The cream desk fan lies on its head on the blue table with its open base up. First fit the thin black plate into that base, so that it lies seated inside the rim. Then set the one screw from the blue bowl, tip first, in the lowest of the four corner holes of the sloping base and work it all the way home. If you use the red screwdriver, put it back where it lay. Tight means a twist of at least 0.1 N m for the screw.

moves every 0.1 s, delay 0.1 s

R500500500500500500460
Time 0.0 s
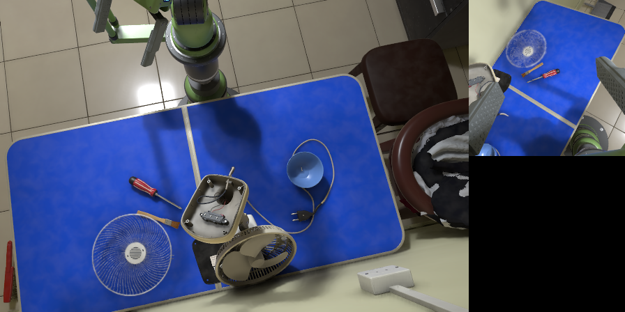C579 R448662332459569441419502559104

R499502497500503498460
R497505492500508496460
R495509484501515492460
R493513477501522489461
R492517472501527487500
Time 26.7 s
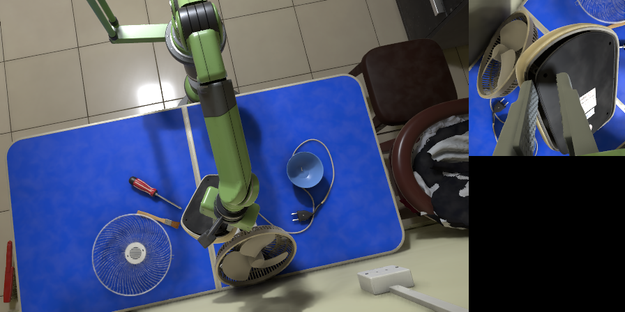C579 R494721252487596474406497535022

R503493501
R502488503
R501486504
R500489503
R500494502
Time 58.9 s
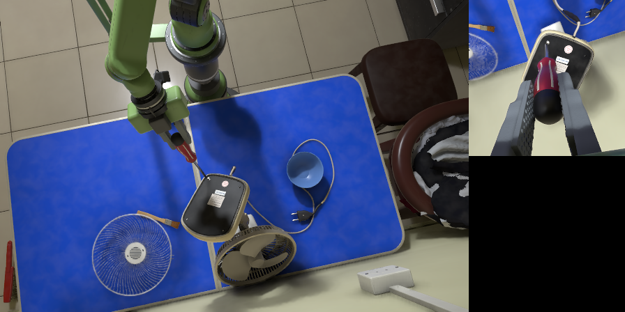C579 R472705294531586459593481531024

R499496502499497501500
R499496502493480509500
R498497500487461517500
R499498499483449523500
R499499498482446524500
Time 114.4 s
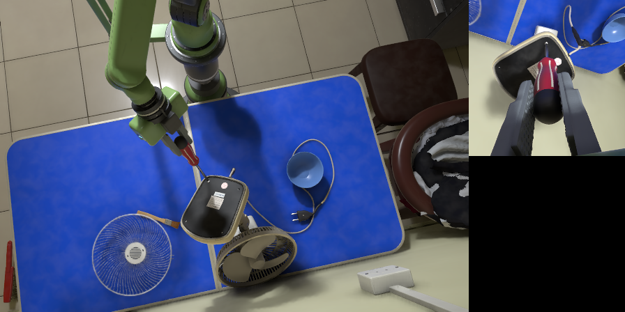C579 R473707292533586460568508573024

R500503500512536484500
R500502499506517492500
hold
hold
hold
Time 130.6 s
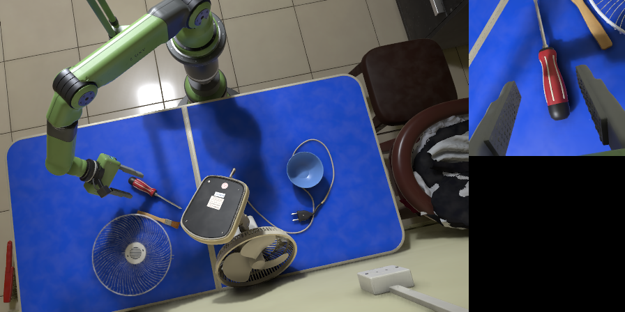C579 R426785280564575483452521415061

R497470494
R499484497
hold
hold
hold
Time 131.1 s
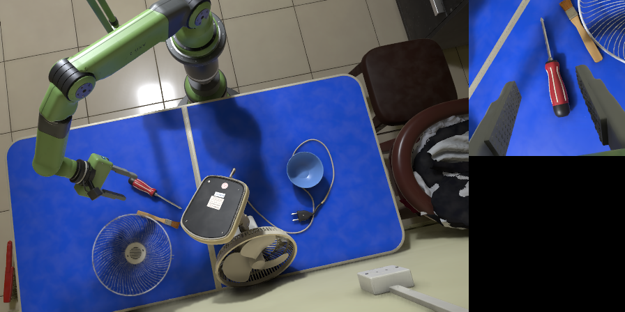C579 R425775278564575483452521415061

hold
hold
hold
hold
hold
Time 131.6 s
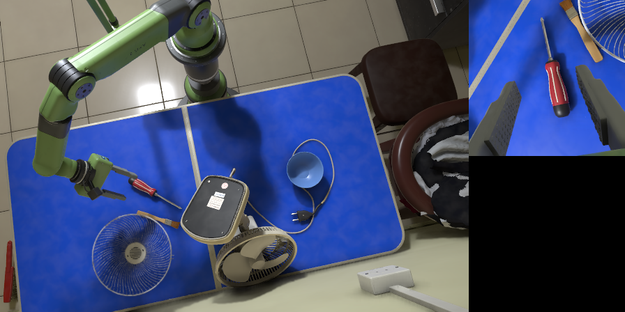C579 R425775278564575483452521415061

hold
hold
hold
hold
hold
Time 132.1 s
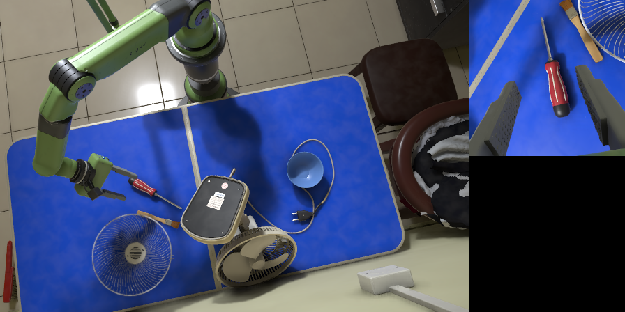C579 R425775278564575483452521415061

done
